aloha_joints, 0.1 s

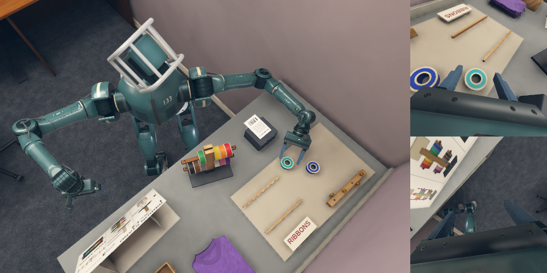R joints 127 60 -110 101 -71 98 -141, 432 -319 162, 0 0 -100, 0 -100 0, 110. L joints 142 109 -128 84 -64 69 -57, 416 564 69, 66 -42 -62, -53 -85 0, 71. Torso joints 350. Base. Camera 765 116 1274, -41 6 -91, 18 98 -1
[2.482, 1.898, -2.241, 1.465, -1.121, 1.209, -1.002, 0.64, 2.208, 1.055, -1.927, 1.764, -1.233, 1.715, -2.463, 1.00, 0.350, 0.000, 0.000, 0.000]

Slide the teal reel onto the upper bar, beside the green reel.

[2.483, 1.902, -2.248, 1.464, -1.117, 1.203, -1.008, 0.64, 2.208, 1.055, -1.927, 1.764, -1.233, 1.715, -2.463, 1.00, 0.350, 0.000, 0.000, 0.000]
